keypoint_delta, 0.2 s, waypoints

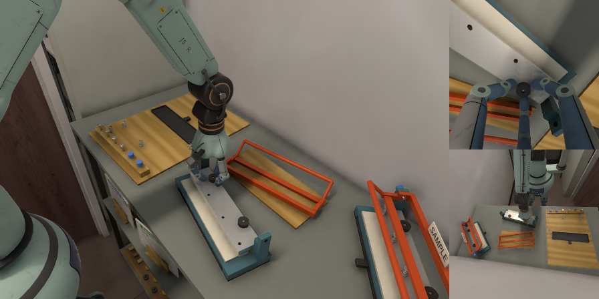R -17 545 563, 2 100 -1, -57 2 82, 30, tips 0 -24 147, 20 11 146, -20 12 147. Base. Camera 614, 2 63 78, 100 -3 0

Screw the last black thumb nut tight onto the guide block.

R500500499520500516480500484t500500500i500500500m500500500 B500500500
